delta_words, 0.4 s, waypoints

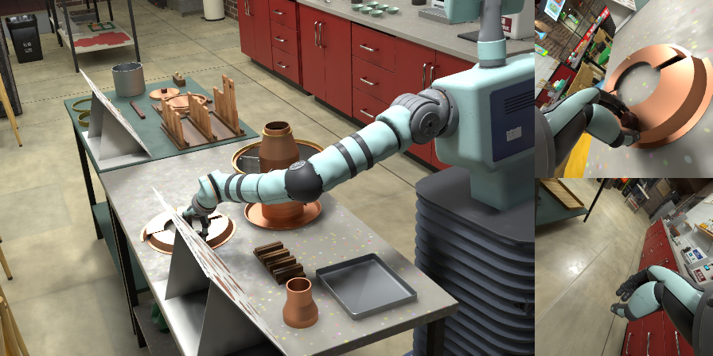R 621 848 2133, 0 100 0, -26 0 97, 14, tips 12 26 104, 18 53 106, 4 53 105. L -256 899 1525, 0 100 0, 80 0 -60, 32, tips 13 -17 104, 18 -62 105, 4 -61 105. Base. Camera 1687, -3 44 90, 100 7 0

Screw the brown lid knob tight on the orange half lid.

R right 0 tipaway 0 open 1t500501500i500500500m500500500 L right 1 up 1 away 3 ccw 40 open 1t500501500i500500500m500500500 B500500500
